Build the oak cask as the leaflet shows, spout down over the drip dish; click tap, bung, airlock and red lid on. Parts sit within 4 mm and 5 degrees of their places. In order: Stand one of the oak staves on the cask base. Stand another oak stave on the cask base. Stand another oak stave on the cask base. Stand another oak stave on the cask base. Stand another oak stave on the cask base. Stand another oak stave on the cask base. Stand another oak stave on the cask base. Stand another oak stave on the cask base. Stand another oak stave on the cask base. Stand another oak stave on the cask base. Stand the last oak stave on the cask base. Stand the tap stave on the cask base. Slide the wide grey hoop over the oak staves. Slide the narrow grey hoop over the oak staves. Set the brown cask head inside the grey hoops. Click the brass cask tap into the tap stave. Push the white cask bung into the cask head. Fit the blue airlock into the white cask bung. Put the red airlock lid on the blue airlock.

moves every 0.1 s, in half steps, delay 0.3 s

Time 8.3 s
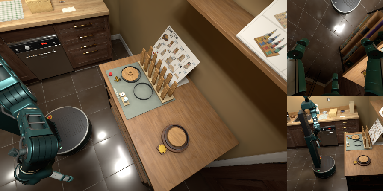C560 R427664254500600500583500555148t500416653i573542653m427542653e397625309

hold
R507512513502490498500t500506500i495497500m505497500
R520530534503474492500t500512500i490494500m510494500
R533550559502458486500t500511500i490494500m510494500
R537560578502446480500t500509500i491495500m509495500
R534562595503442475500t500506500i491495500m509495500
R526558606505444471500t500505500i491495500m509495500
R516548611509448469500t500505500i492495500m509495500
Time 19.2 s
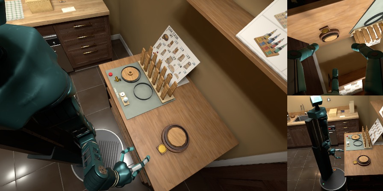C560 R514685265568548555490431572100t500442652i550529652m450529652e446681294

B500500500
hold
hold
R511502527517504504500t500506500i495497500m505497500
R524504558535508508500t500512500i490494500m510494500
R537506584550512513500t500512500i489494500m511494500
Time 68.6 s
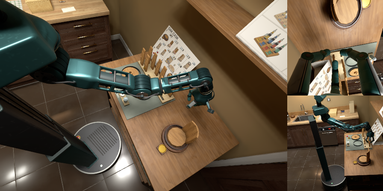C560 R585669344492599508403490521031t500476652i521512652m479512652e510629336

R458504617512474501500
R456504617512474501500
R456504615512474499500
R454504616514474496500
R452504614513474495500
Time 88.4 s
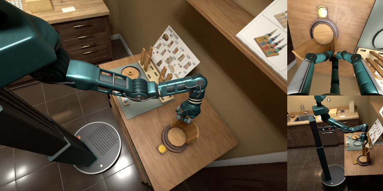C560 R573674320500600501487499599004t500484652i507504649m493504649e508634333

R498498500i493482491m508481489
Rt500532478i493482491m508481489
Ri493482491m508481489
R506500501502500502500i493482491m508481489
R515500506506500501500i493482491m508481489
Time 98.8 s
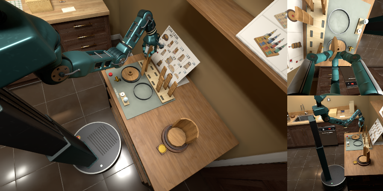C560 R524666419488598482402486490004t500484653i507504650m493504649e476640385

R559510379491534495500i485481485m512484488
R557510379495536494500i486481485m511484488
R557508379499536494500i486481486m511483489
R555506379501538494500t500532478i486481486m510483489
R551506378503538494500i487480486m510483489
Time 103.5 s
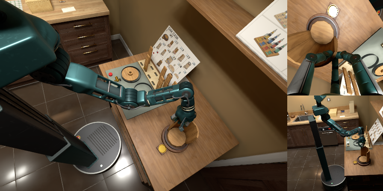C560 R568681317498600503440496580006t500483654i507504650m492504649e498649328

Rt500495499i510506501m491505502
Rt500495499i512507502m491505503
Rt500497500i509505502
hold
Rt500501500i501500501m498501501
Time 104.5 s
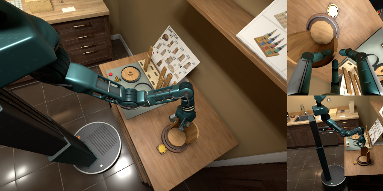C560 R568681317498600503440496580028t500477653i520511653m481511652e498649328

R495452543494500503500
R490462578490500503500
R486472608486498504500
R481486625484498504500
R478496629482498502500
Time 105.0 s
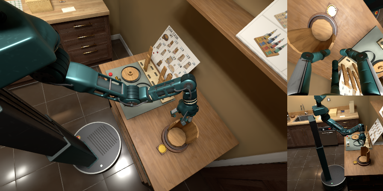C560 R567671325497600499441499580031t500476653i521512653m480512652e501645334

R476502629482496498500
R476504629483492494500
R474508628483490492500
R471512626485490490500
R471518624487488487500
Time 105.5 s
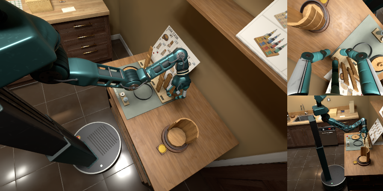C560 R562669354497599485438510578031t500476653i521512653m480512652e498643352

R470524616486486485500
R474532593489486487500
R482540570493490489500
R490542539497494494500
R496538517
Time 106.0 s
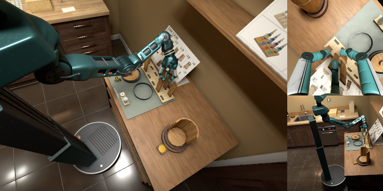C560 R555674386510595472432528568031t500476653i521512653m480512652e489641372

R500534502
R500528500
R500518500500500498500
R498510500
hold
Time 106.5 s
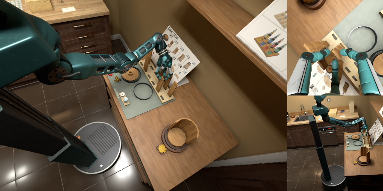C560 R553684393515594470431532565031t500476653i521512653m480512652e484641377

R500502500
hold
hold
hold
hold
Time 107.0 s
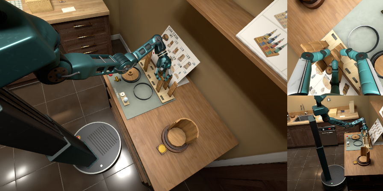C560 R553686393516594470431532565031t500476653i521512653m480512652e484642377

Rt500505500i495497500m504497500
hold
Rt500505500m504497500
Rt500505500i495497500m505497500
Rt500505500i495497500
Rt500506500i499500500m505497500
Rt500506500m505497500
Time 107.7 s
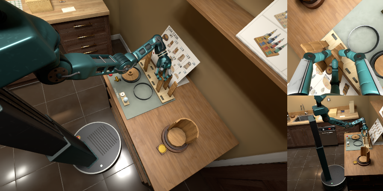C560 R553686393516594470431532565021t500481653i517510653m484509653e484642377

Rt500507499m505497500
Rt500507499m505497500
Rt500507499m505497500
Rt500506499m505497499
Rt500506497i490494496m507496496
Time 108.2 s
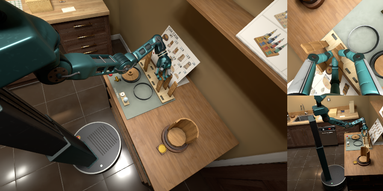C560 R553686393516594470431532565011t500488653i517510653m491505653e484642377

R500500500t500515490i478487487m518489486
Rt500523484i468481477m528484475
Rt500525482i467481474m529483473
Rt500524483
hold
hold
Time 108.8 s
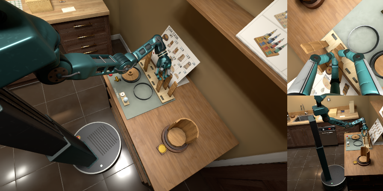C560 R553686393515594470431532565004t500493652i515509653m495503651e484642377

hold
Ri468481476
R500498500
R500496500
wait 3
R494484499
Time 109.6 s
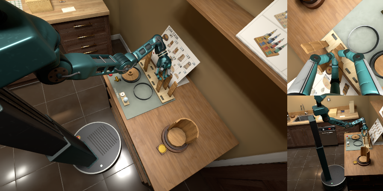C560 R553685393515594470431532565003t500493652i515509652m495503651e484642377

R489470495
R487464489
R490464479500506500500
R503464455502518498500
R520466429501530494500
R542476405503542490500
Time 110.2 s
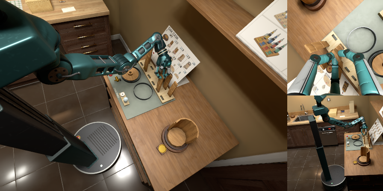C560 R551680391516594470432532565003t500493651i515509652m496503651e483644376

R557484395506552485500
R568490390512556481500
R573492393518554476500
R574496401523554473500
R573496410527556471500
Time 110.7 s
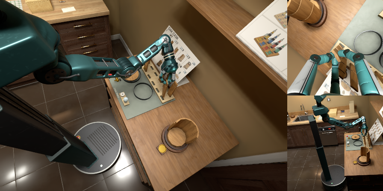C560 R559673373513594469456534583003t500493651i515509652m496503651e491642369

R566498420531554468500
R558498427533554468500
R553500436535554470500
R550498440535554470500
R545500447535554472500
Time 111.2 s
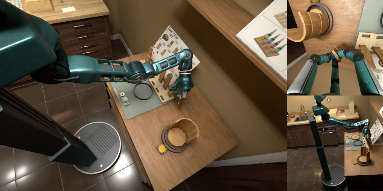C560 R578672348523595481509517598003t500493651i515509652m496503651e505631354

R541500451535554474500
R539498453537554474500
R539500455537552474500
R537500456540552476500
R536500458540552478500
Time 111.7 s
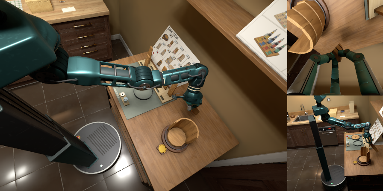C560 R591673334541591495555480581003t500493651i515509652m495503651e512623341

R532498458540552480500
R530498461542554479500
R528498459542554481500
R525498457542552483500
R521494453543552485500
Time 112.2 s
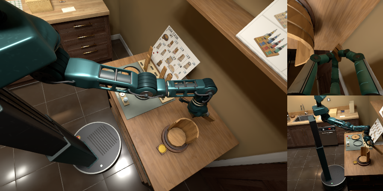C560 R601673323559581501576445535003t500493651i515509652m495503651e514618328

R517494452545552487500
R512492448545554489500
R508490447543554491500
R502490443544552495500
R498490442544552497500
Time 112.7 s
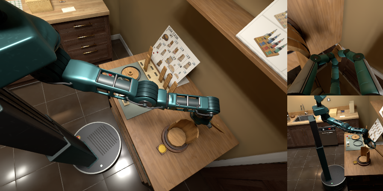C560 R608671310570571498567433468003t500493651i515509652m495503651e514616314

R493488438544552499500
R485490439547552503500
R479490440545552507500
R472492443545552511500
R465496452546550515500
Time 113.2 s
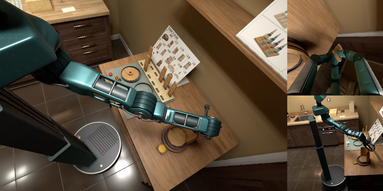C560 R608669296570571492540452422003t500493651i515509652m495503651e511617305

R458502462546548519500
R453506477545546523500
R449510491545542527500
R449516510543538529500
R454520523539536528500
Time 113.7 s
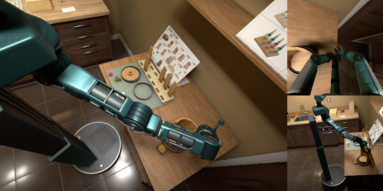C560 R600668282557582494501493400003t500493651i515509652m495503651e507621295

R465518528531528525500
R475514527524520518500
R486508520515512510500
R493506509507506505500
R496502504502502502500
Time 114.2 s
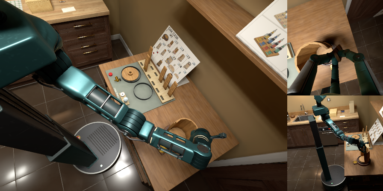C560 R587672285535593511466523409003t500493651i515509652m495503651e502630292

hold
hold
R500498500
hold
hold
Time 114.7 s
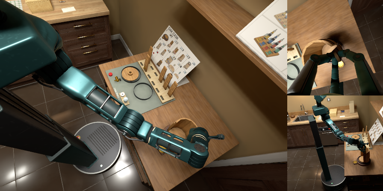C560 R585674288531594515459528413003t500493651i515509652m495503651e501632293

R510502501503500506500
R515506504503502512500
R513508505
R502512504
R496512504500500500500
R495514507
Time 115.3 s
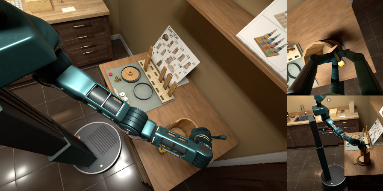C560 R587675289527595517457527414003t500493651i515509652m495503651e504626293

R498516504
R502516502
R506516501
R506514501
R502512502
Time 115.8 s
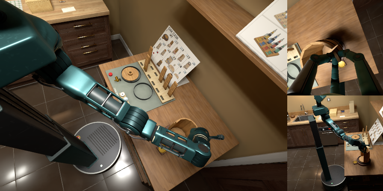C560 R587679290526595517457527414003t500493651i515509652m495503651e504625293

R498508502
R500504500
R500502500
hold
hold
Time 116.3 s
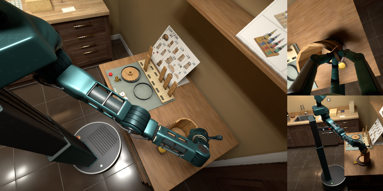C560 R587682290526595517457527414003t500493651i515509652m496503651e505622293

Rt500523484m527484475
Rt500514490i476486484m519489484
Rt500498498i491495495m500500496
Rt500486501i503502500m487508501
Rt500485502i504503500m484509502
Rt500486502i505503500m484509503
Rt500494501m492505502
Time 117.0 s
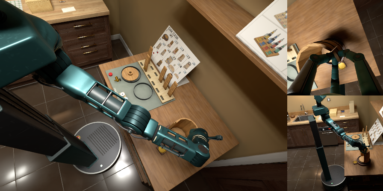C560 R587682290526595517457527414004t500492651i515509652m495503650e505621293

Rt500499500i501501500m498501500
Rm501499500
Rm502499500
hold
hold
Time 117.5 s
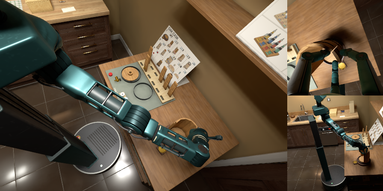C560 R587682290526595517457527414031t500476653i520512652m479512652e505622293

R500480500t500499500i501500500m499500500
R500462502500498500500
R500454516496488496500
R500454534491474493500
R502466554487458487500
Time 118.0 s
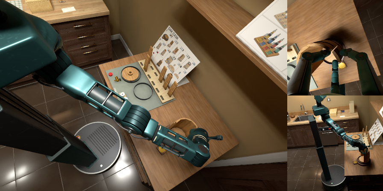C560 R587681290526595517457527414030t500477653i520512652m480511653e505622293

R505476568484446484500
R504486578484438482500
R505492582486434479500
R503500582488434479500
R501502584487436477500
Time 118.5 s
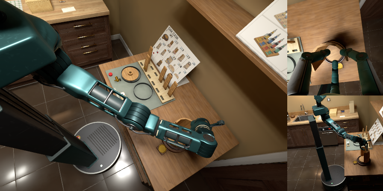C560 R588671302531594516490520403031t500476653i521512652m479512653e508623300

R499504585489436475500
R499506587491436475500
R497506587491436473500
R496508589493436473500
R493510587493438471500
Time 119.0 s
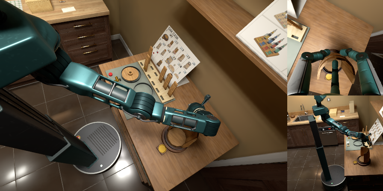C560 R589671322537589525544506410031t500476653i521512652m479512653e511620308

R491508587495438470500
R487510584495438470500
R487504584497438468500
R483506582497438468500
R481504583495436468500
